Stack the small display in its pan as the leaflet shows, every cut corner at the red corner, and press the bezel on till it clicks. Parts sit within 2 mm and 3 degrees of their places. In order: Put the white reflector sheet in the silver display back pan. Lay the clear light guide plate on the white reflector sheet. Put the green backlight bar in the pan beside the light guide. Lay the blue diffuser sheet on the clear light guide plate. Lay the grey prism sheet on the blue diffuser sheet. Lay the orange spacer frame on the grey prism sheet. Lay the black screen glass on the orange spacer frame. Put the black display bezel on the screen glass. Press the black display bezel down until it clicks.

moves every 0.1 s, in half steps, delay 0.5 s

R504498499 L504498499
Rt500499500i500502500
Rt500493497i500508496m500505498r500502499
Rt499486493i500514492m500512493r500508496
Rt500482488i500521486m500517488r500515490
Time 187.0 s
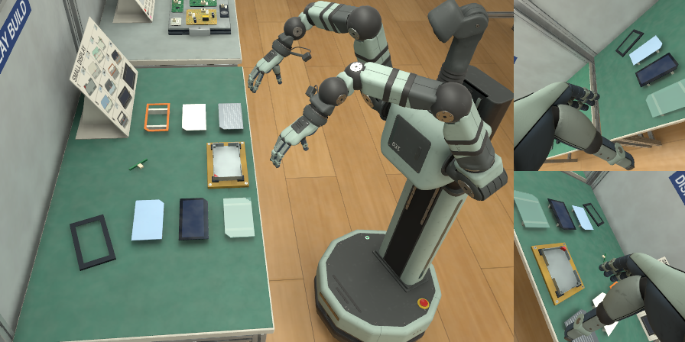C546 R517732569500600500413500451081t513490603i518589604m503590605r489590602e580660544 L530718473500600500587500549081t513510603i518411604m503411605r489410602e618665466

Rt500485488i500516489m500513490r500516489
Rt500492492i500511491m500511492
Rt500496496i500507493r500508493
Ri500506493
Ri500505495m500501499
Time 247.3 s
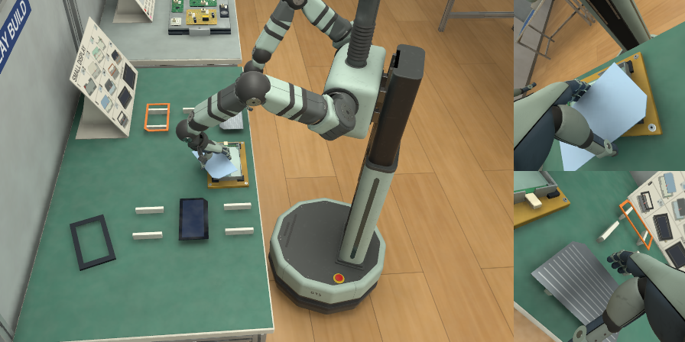C546 R489792604514599502402514490081t513472593i518606593m503606594r489607591e540680624 L475790531491599491419488443081t501492605i518393593m503393594r489392590e506687509

L516512515500522500500
L509516510500514500500
L505510505
hold
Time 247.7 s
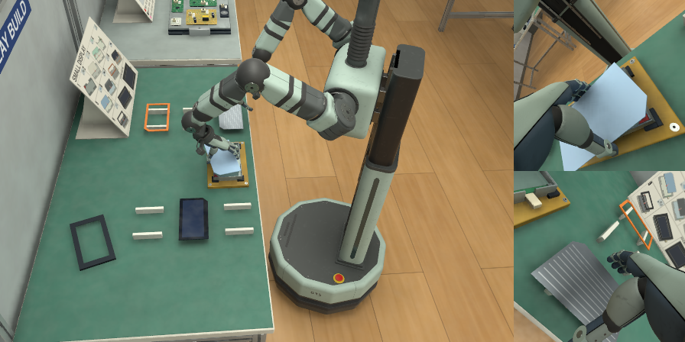C546 R489792604514599502402514490081t513472593i518606593m503606594r489607591e540680623 L479790537489599493406487468081t501492605i518393593m503393594r489392590e506685520

hold
hold
L500504500498500500500
L498510500
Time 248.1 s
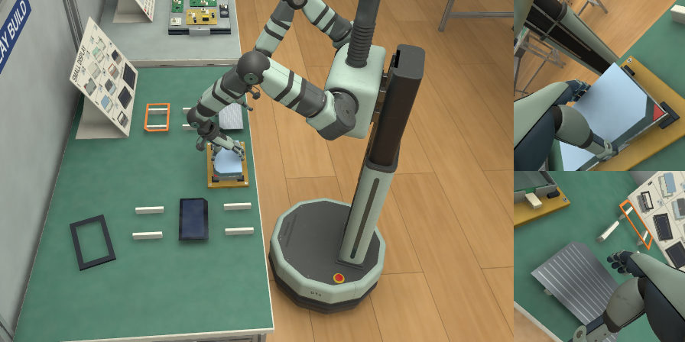C546 R489792604514599502402514490081t513472593i518606593m503606594r489607591e540680623 L482792540488599495402488482081t501492605i518393593m503393594r489392590e506686525

L498510500498500500500
L498508500
L500506500
L502506500
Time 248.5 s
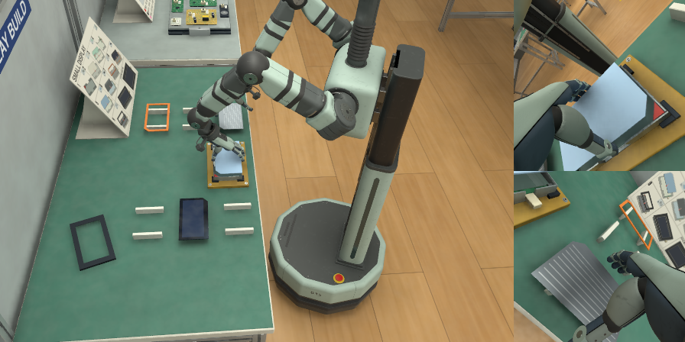C546 R489792604514599502402514490081t513472593i518606593m503606594r489607591e540680623 L482793540488599495402487482081t501492605i518393593m503393594r489392590e505686525

L502506501
L502506501
L502506501
L502506500
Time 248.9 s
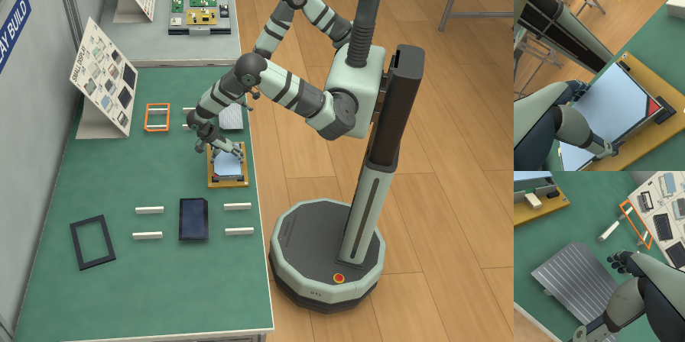C546 R489792604514599502402514490081t513472593i518606593m503606594r489607591e540680623 L481795540488599494402487482081t501492605i518392592m503393594r489392590e504688526

hold
hold
hold
Lt502498500i500501500m500501500r500501501
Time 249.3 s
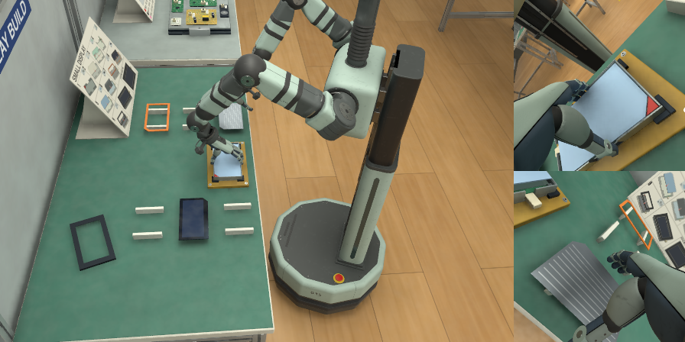C546 R489792604514599502402514490081t513472593i518606593m503606594r489607591e540680623 L481797540488599494402487482081t501492605i518392592m503392593r489392590e504689526

Lt501500500i500500501m500500501r500501500
Lt500501500i500499500m500499500r500499499
Lt499501500i500499499m500499499
Lt499502499i500499498m500499498r500498499
Lt500505499m500498498r500498499
Lt502511498i500498498
Lm500499499r500500499
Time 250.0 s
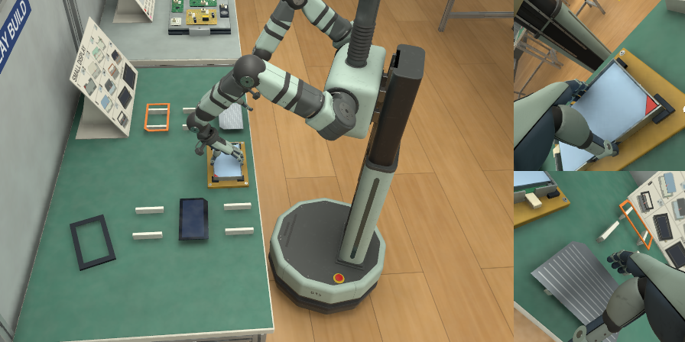C546 R489792604514599502402514490081t513472593i518606593m503606594r489607591e540680623 L481797540488599494402487482081t502492605i518391592m503391593r489391589e503689526

Lm500501501r500501501
Lt505514496i500501501m500502502r500502502
Lt507518493i500503502m500503502r500503502
Lt507519492i500504503m500503502r500503502
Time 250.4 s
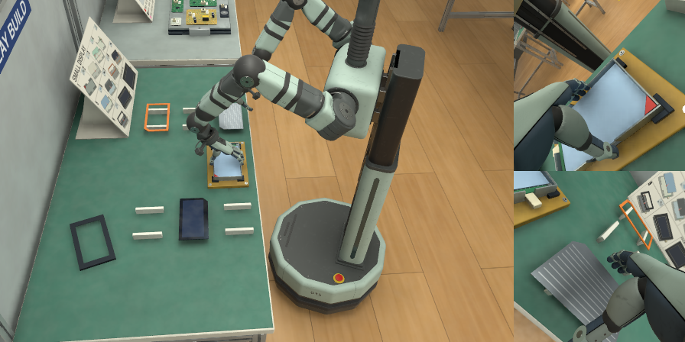C546 R489792604514599502402514490081t513472593i518606593m503606594r489607591e540680623 L481797539488599494402487482081t501497604i518390590m503390591r489389588e503689526

Lt505513494
Lr500502501
Lt501503498
Li501501501m500502501
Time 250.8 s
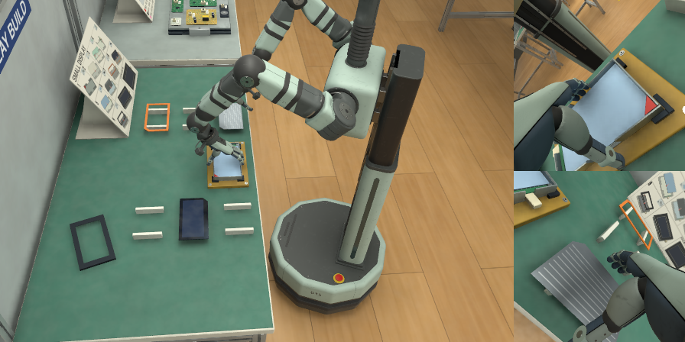C546 R489792604514599502402514490081t513472593i518606593m503606594r489607591e540680623 L481797539488599494402487482081t506512600i517391591m503391593r489391590e504689526

Lr500501501
hold
R500500500 L504498501m500502501
R500504500 L509496502r500502501
